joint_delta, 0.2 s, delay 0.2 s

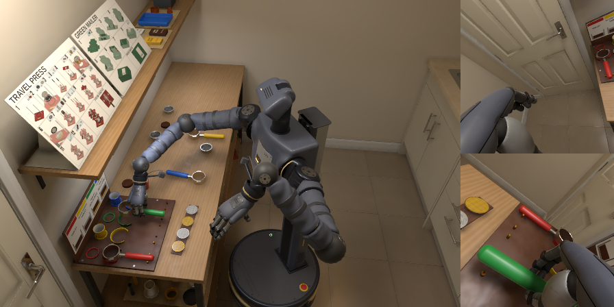R joints 71 39 -83 71 98 -48 -34, 639 -177 76, -1 0 -100, 55 83 0, 21, tips 15 27 124, 24 62 126, 6 63 125, -10 43 56, -22 42 51. L joints 112 73 -60 112 92 -106 39, 421 351 485, 0 0 -100, -100 0 0, 96, tips 15 12 123, 21 -106 124, 4 -106 125, -13 -107 122, -28 -104 102. Torso joints 692. Base. Camera 710 1037 1440, -29 -69 -66, -92 40 -1

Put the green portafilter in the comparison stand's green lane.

R489464494445530507431485t502522493i498487496m499490496r500500500l500500500 L500501500499501500499500 B500500500
